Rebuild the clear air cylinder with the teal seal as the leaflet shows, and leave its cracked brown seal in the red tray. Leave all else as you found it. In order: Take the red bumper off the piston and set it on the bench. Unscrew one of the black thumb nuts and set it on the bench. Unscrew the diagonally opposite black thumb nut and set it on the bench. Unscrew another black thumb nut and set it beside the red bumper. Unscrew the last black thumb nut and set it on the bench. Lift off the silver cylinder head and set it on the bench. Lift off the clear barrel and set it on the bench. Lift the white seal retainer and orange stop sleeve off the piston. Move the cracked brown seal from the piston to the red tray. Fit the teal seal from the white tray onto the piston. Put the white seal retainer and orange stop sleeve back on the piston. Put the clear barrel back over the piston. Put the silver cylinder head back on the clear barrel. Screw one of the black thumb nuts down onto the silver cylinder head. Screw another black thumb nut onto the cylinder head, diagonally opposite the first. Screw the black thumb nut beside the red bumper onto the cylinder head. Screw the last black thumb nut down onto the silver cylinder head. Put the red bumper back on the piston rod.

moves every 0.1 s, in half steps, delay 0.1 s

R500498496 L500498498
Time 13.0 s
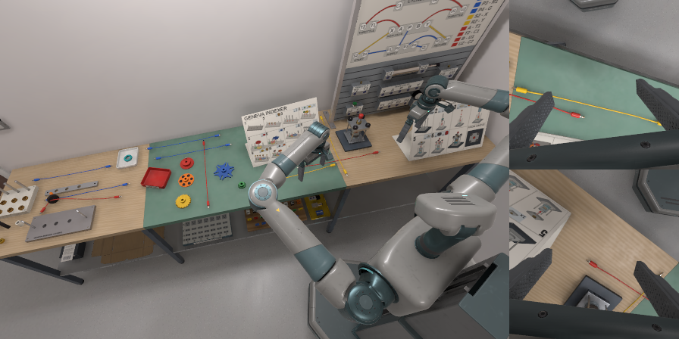C555 R661743459500600500421500439128e729676408 L543758420500600500421500439128e488700355

L493494528514504504500
L481490577534510509500
L470478621554518514500
L465464649567522520500
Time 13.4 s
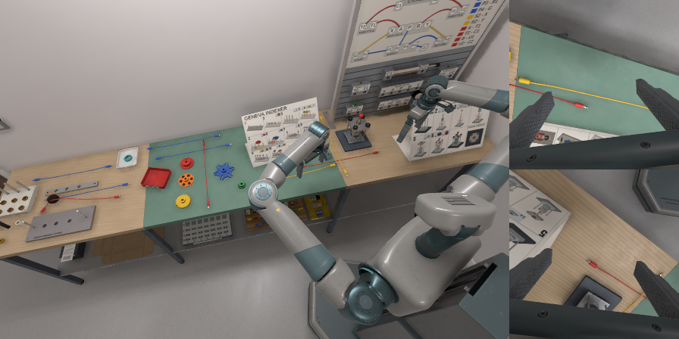C555 R661743459500600500421500439128e729676408 L541757430497599514418505443128e489699355

L463440663575528526500e504484500
L466416669579534531500
L476386671585542539500
L487358667590550547500
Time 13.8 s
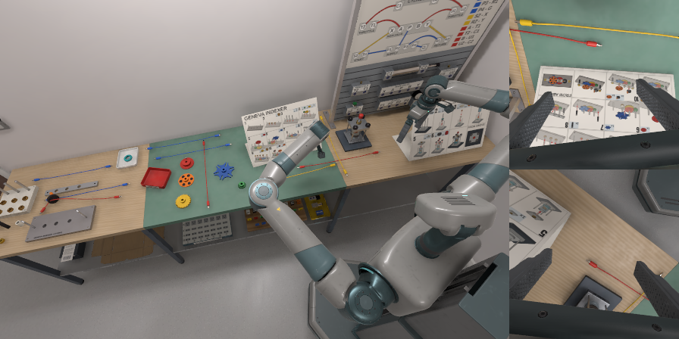C555 R661743459500600500421500439128e729676408 L536748454489587549410512459128e489698355

L509330654594558557500e500486496
L532306635596564565500e500486496
L569296604595572575500e500488496
L604296571593578581500e500496498
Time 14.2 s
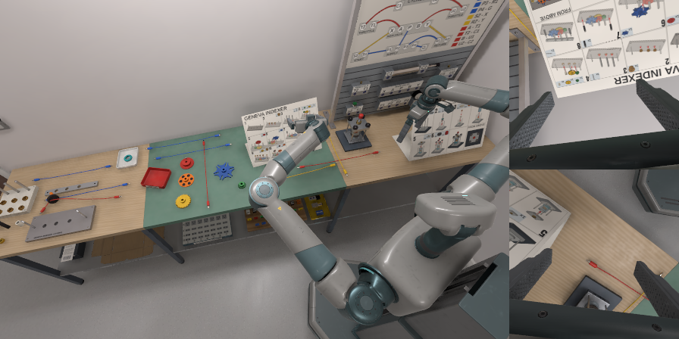C555 R661743459500600500421500439128e729676408 L539717481493541591401489497128e489694354

L641314529589584587500e498506500
L668342490585588589500e496512500
L688380448581590587500e494524502
L697416411577592584500
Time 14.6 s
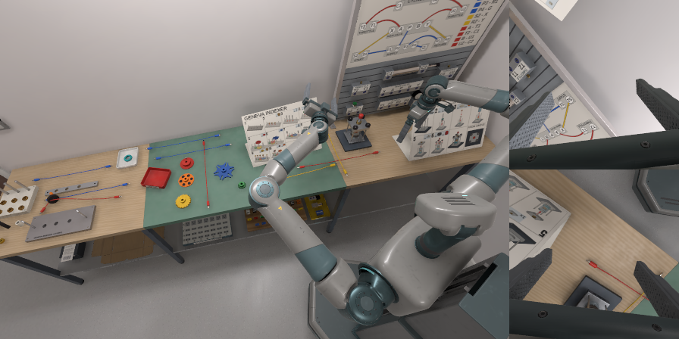C555 R661743459500600500421500439128e729676408 L560692485524504597420444522128e489693354

L696450375575594580500
L685474348572596574500
L664500322574596570500
L640520303580596565500
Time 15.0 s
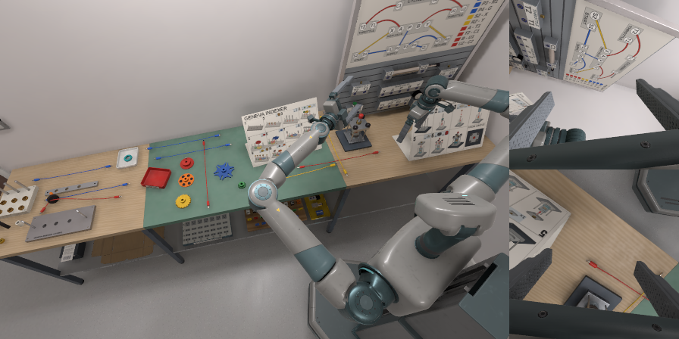C555 R661743459500600500421500439128e729676408 L594683463576490565472406519128e488700355

L607548292584594565500
L573578291590594567500
L536614303592592571500
L498650322593590575500
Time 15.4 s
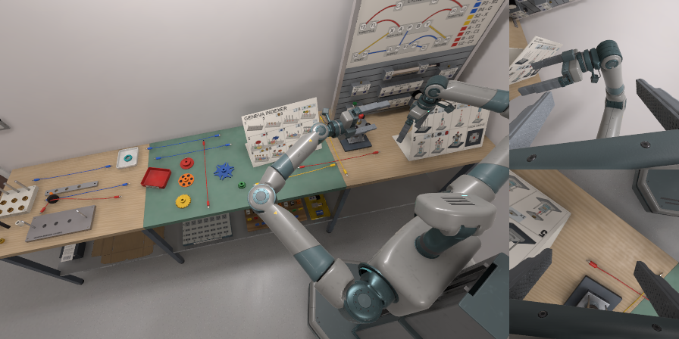C555 R661743459500600500421500439128e729676408 L609694431598506517510404475128e488710357

L457678353589586581500e506486504
L420694389585582585500
L386696428577576590500
L359688463569570592500
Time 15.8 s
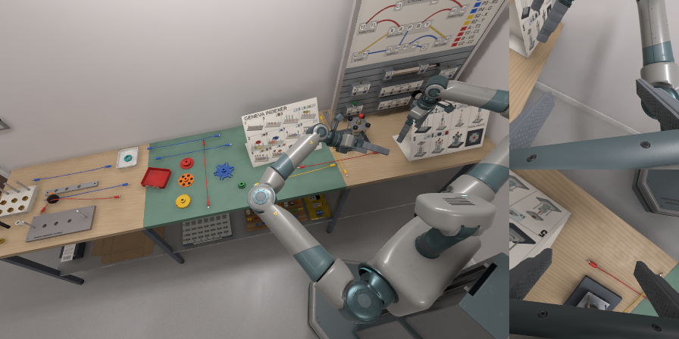C555 R661743459500600500421500439128e729676408 L603720412589544489524433430128e488709356

L338666491559562592500
L326640514551554590500e512428494
L323610528543544587500e512428492
L323582538537538581500e514430492
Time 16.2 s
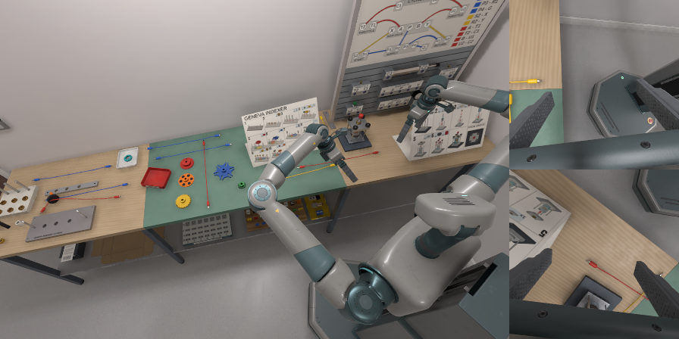C555 R661743459500600500421500439128e729676408 L578747411552584487520473406128e488700355

L327556540531530577500
L333536542526526573500
L369518534520518559500
L419506521
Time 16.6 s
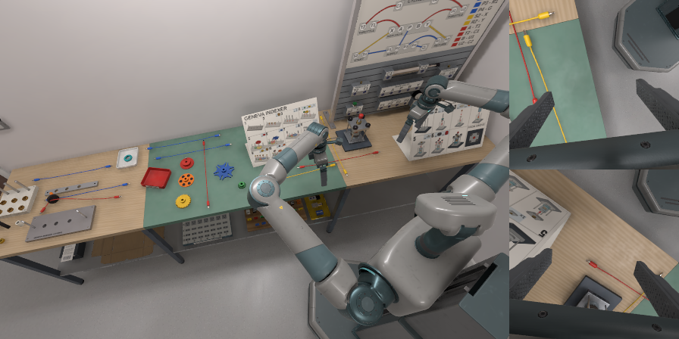C555 R661743459500600500421500439128e729676408 L550757418512599497509496401128e489690353

hold
hold
hold
hold
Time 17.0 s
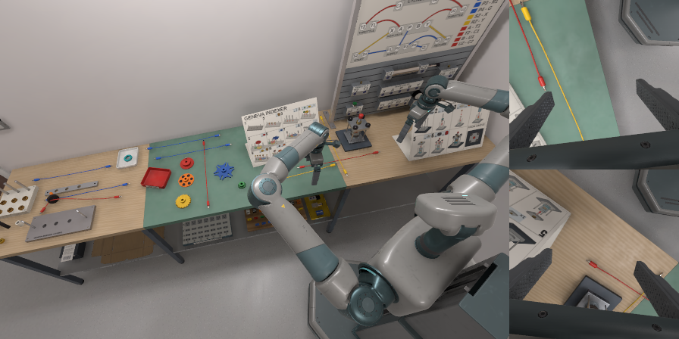C555 R661743459500600500421500439128e729676408 L543758420501600500506500400128e490686352

hold
hold
L500498494
hold
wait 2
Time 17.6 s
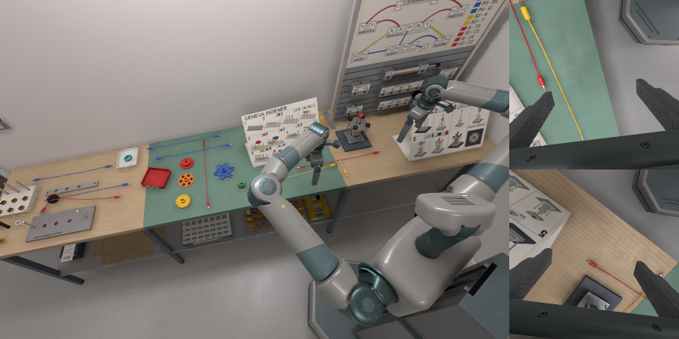C555 R661743459500600500421500439128e729676408 L543758420500600500506500400128e490686352

R500492498
R500462498
R500430498
R500404496
R500394496 L500496496
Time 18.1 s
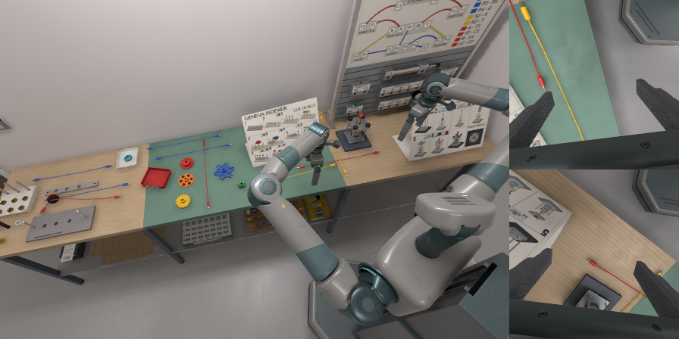C555 R661739459500600500421500439128e729673407 L543758420500600500506500400128e490686352

R498390496
R498396496
R500424496
R500458496
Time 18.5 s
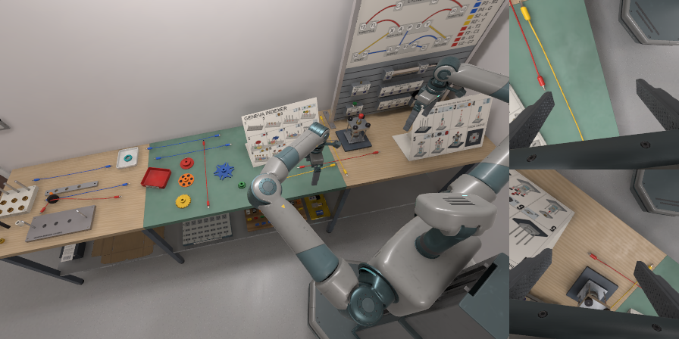C555 R661721459500600500421500439128e725665404 L543757420500600500506500400128e490686352

hold
hold
hold
hold
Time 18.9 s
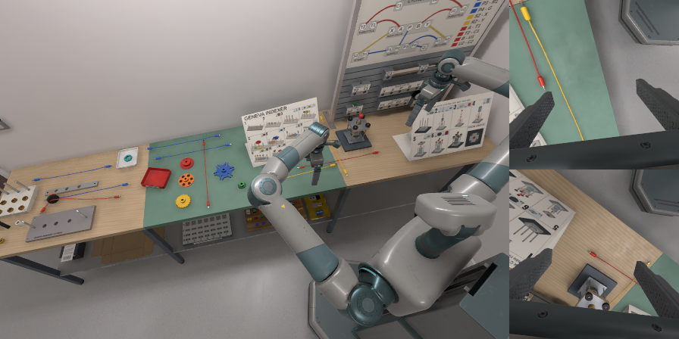C555 R661717459500600500421500439128e724662403 L543757420500600500506500400128e490686352

hold
hold
R500496494
hold
hold
R500496494
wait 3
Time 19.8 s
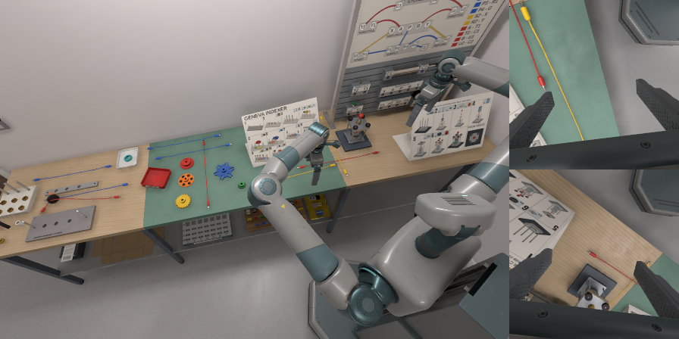C555 R661716459500600500421500439128e724662403 L543757420500600500506500400128e490686352

hold
R498498498
R496500500502500504500
R494502502504498506500
R492504506504498510500
R488506508506498512500e512518502
R482508513507498516500e514524504
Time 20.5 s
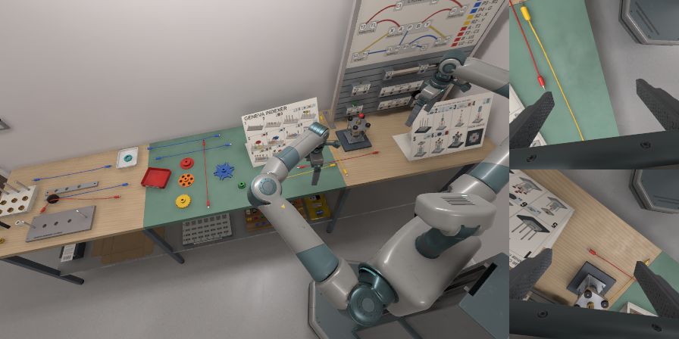C555 R660717459497600501421499438128e725663403 L543757420500600500506500400128e490686352

R479510517509496520500e518528503
R473508519511496524500e522538505
R469510523513496526500e524546507
R463508525515494530500e526552507
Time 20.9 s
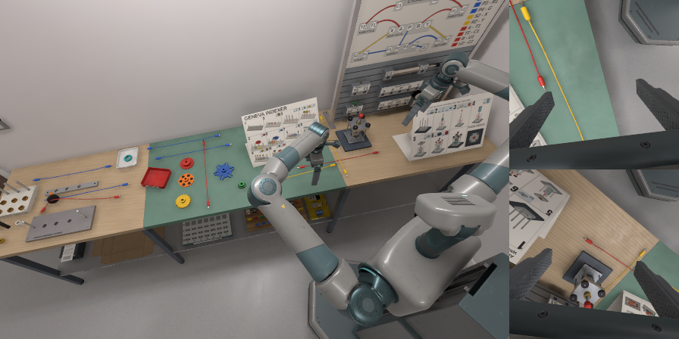C555 R657719462487599505423493437128e728668403 L543757420500600500506500400128e490686352

R457506527515494532500e526558511
R449502528517492535500e526566513
R441498528519492537500e525570515
R433492530521492541500e523576517 L500500496
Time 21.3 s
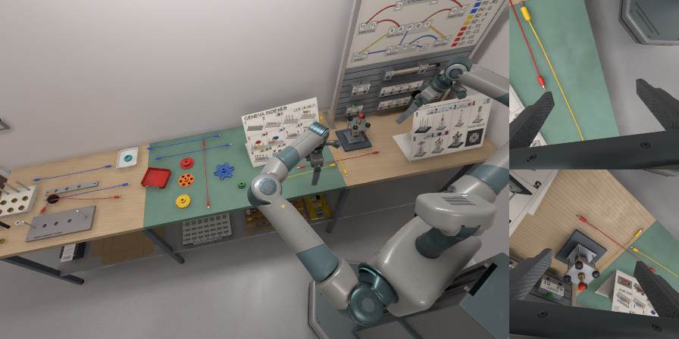C555 R650720467470594513427485434128e733677404 L543757420500600500506500400128e490686352

R427484530521490543500e519580521
R419476529524490545500e513584526
R413468529526488547500e509588528
R409456527530488547500e503592532
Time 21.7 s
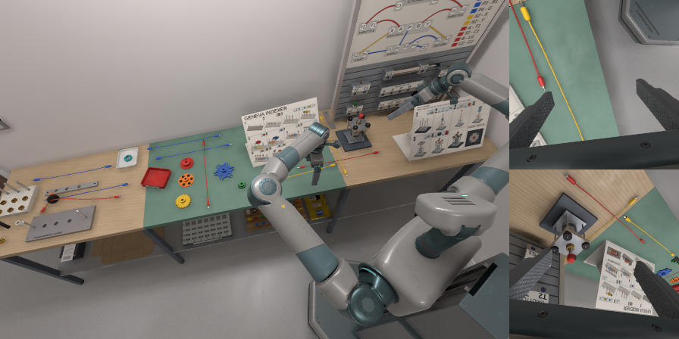C555 R639719473448583521435477428128e736689407 L543758419500600500506500400128e490686352

R407446525534486547500e499588532
R407434523542486547500
R411424521547484542500
R419414517559484536500e489556526
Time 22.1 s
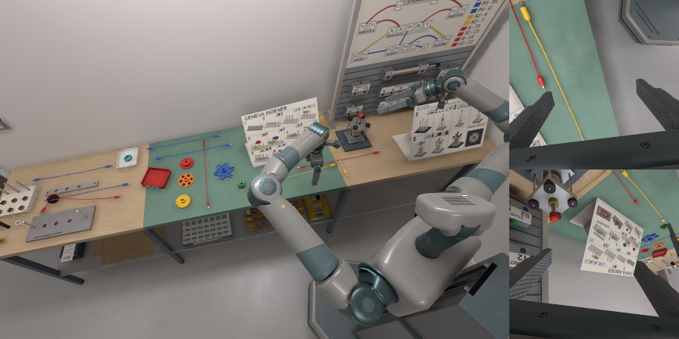C555 R624711478427561529447476419128e737703412 L543758419500600500506500400128e490686352

R432408516571486528500e493536516
R450404512587490517500e502512500
R472404505602492505500e513492482
R494410494614494492500e527476461
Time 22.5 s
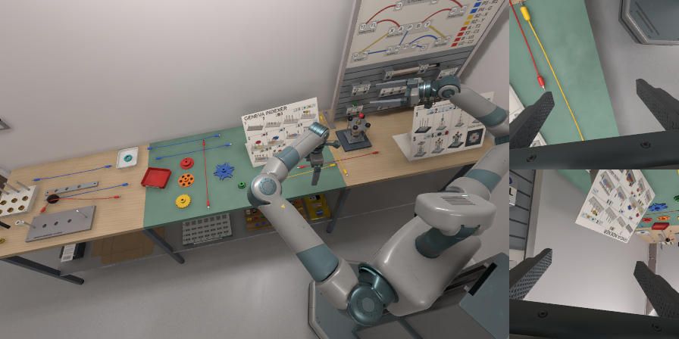C555 R612697481416535540457500410128e735710415 L543758420500600500506500400128e490686352

R513420482619496482500e536470445
R525430465619498474500e542466433
R532442449619498468500e542468425
R532452431619496466500e545474416
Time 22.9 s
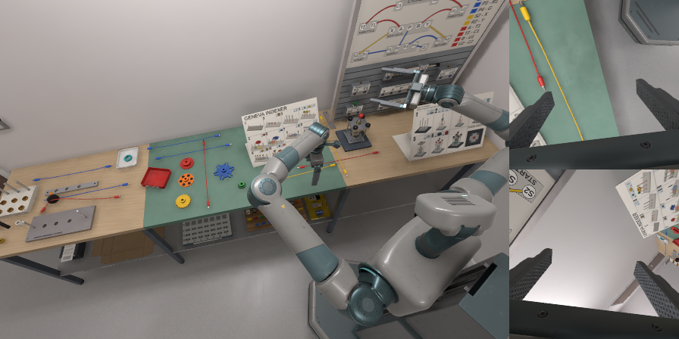C555 R613684480416510553462559429128e741705407 L543758419500600500506500400128e490686352

R529462415617492466500e541484417
R523470401613488468500e537498423
R514478391609484472500
R506484388605478479500
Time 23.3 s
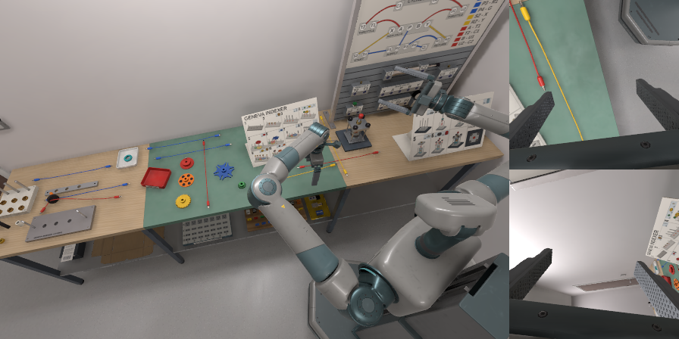C555 R618677468414491550479596482128e748702393 L543758419501600500506500400128e490686352

R496488392600474487500
R489490400590468493500e504550506
R479494411582466497500e491556534
R471500421574462498500e482556557
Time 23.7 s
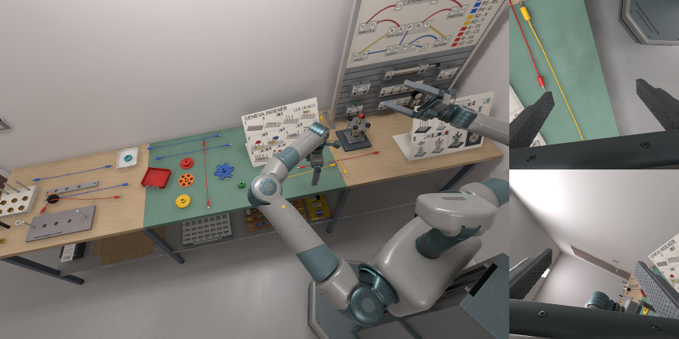C555 R618675451407476529487592536128e751708387 L543758419500600500506500400128e490686352

R464508427570462498500e470550573
R458516431566460496500e461540583
R456528433564460494500e455530588 Le502506502
R454540437564460490500e451520590
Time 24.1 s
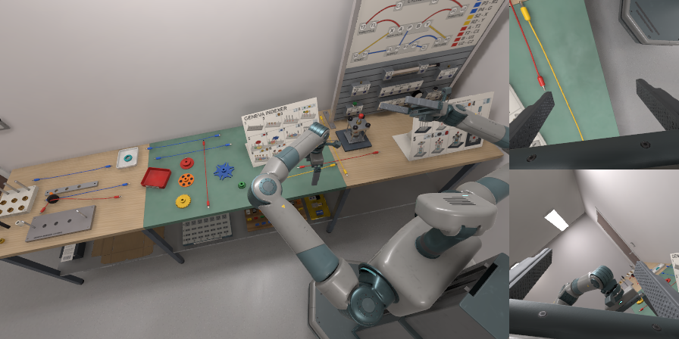C555 R612676437404472494475568569128e746718400 L543758419500600500506500400128e490686352

R456552441564462486500e447510586 Le502500504
R458564447563462482500e445498582
R461574455561464478500e445488578
R465582463561464474500
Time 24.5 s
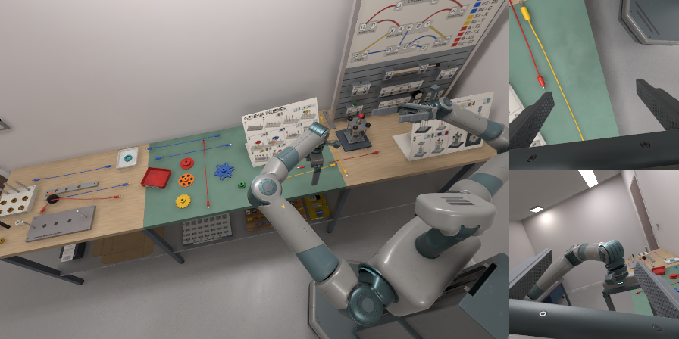C555 R606683429407484468464545582128e739719410 L543757420500600500506500400128e490686352

R471588473559466470500
R479590485559468468500e442466562 Le504502504
R488590498557470464500e444458556
R496592510559472462500e444446550
